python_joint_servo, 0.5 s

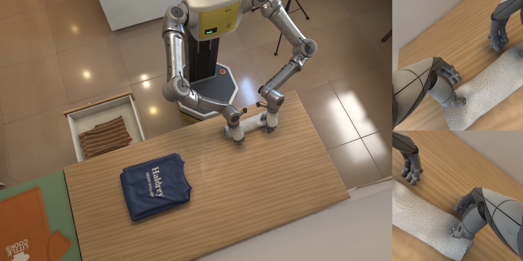R joints 84 37 -114 97 51 -41 100, 655 -55 842, -24 9 -97, 97 9 -24, 44, tips 13 19 134, 25 79 135, 6 80 135, -12 80 131. L joints 51 41 -68 100 43 -68 69, 646 115 842, -25 -9 -97, -97 9 24, 44, tips 13 -20 134, 25 -79 135, 6 -80 136, -12 -80 131. Torso joints 771. Base. Camera 1081 -469 2459, -31 11 -94, 33 94 0
right.servo_j([1.467, 0.645, -1.981, 1.696, 0.893, -0.722, 1.742])
right.gripper.move(0.044)
right.move_thumb(0.013, 0.019, 0.134)
right.move_index(0.025, 0.079, 0.135)
right.move_middle(0.006, 0.080, 0.135)
right.move_ring(-0.012, 0.080, 0.131)
left.servo_j([0.889, 0.716, -1.179, 1.750, 0.753, -1.195, 1.200])
left.gripper.move(0.044)
left.move_thumb(0.013, -0.020, 0.134)
left.move_index(0.025, -0.079, 0.135)
left.move_middle(0.006, -0.080, 0.136)
left.move_ring(-0.012, -0.080, 0.131)
torso.move(0.771)
base.move(0.000, 0.000, 0.000)

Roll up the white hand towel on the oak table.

right.servo_j([1.466, 0.642, -1.981, 1.690, 0.896, -0.720, 1.737])
right.gripper.move(0.041)
right.move_thumb(0.015, 0.023, 0.134)
right.move_middle(0.006, 0.079, 0.135)
right.move_ring(-0.011, 0.080, 0.131)
left.servo_j([0.888, 0.715, -1.179, 1.748, 0.753, -1.194, 1.199])
left.gripper.move(0.040)
left.move_thumb(0.014, -0.023, 0.133)
left.move_middle(0.006, -0.079, 0.135)
